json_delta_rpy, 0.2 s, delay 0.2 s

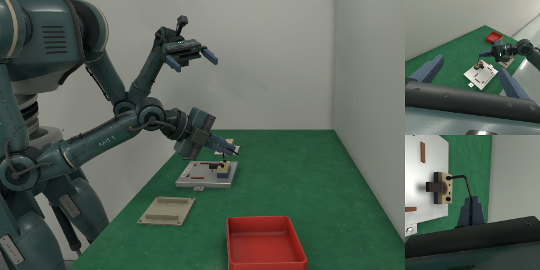R 539 -44 88, 76 42 -49, 43 24 87, 3. L 421 184 279, 60 -70 -38, -79 -61 -11, 110. Base. Camera 654 -930 336, -19 95 -23, 98 19 -4

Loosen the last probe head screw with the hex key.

{"right": {"position": {"x": 0.5, "y": -0.1, "z": -2.0}, "grip": 0.00}}
